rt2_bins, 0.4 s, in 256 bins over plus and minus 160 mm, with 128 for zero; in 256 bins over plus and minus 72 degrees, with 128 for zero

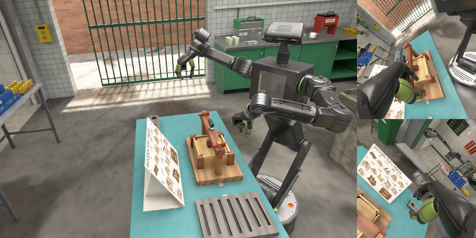R 483 -268 467, 0 0 -100, 94 -34 -1, 35, tips 15 22 124, 23 72 125, 6 72 125, -10 40 66, -22 39 59. L 456 113 286, 0 1 -100, 26 97 1, 17, tips 15 -23 124, 15 -68 125, 7 -44 74, -10 -40 66, -22 -40 59. Base. Camera 1233 695 903, -50 -71 -49, -80 60 -6

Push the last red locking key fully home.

0 128 127 128 128 128 128 163 128 128 128 128 128 128 128 128 128 128 128 128 128 128 128 174 83 112 128 129 104 208 128 128 129 128 128 128 128 128 128 128 128 128 128 128 128 128 128 128
